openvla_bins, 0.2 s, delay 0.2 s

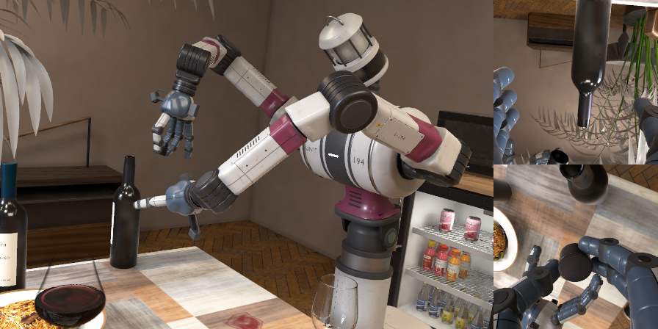R -210 -41 1309, -33 94 4, 42 11 90, 24, tips 0 -22 144, 23 12 146, 0 20 147, -23 83 143. L -197 93 1256, -57 16 80, -81 3 -58, 118, tips 0 69 145, 23 -67 146, 0 -67 146, -23 -67 146. Camera 540, 10 -98 -17

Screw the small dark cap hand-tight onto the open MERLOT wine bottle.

117 124 139 127 125 133 20 128 128 128 128 128 128 128 128 128 128 128 128 117 130 140 135 118 131 240 128 128 128 128 128 128 128 128 128 128 128 128
